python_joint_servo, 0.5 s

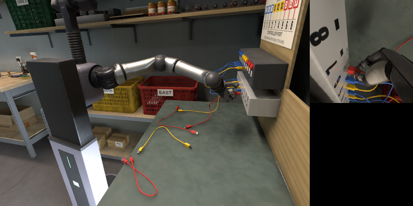R joints 102 39 -79 69 126 -74 96, 365 -730 183, 85 -52 -5, 4 15 -99, 0, tips 9 32 104, 14 50 105, 6 37 53, -9 36 47. Torso joints 740. Base. Camera -579 -794 521, 80 46 -39, 47 -88 -7
arm.servo_j([1.789, 0.681, -1.387, 1.203, 2.208, -1.291, 1.684])
arm.gripper.move(0.000)
arm.move_thumb(0.009, 0.032, 0.104)
arm.move_index(0.014, 0.050, 0.105)
arm.move_middle(0.006, 0.037, 0.053)
arm.move_ring(-0.009, 0.036, 0.047)
torso.move(0.740)
base.move(0.000, 0.000, 0.000)

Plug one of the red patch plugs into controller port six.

arm.servo_j([1.784, 0.712, -1.384, 1.146, 2.201, -1.274, 1.706])
arm.move_thumb(0.018, 0.068, 0.082)
arm.move_index(0.021, 0.013, 0.081)
arm.move_middle(0.005, 0.037, 0.053)
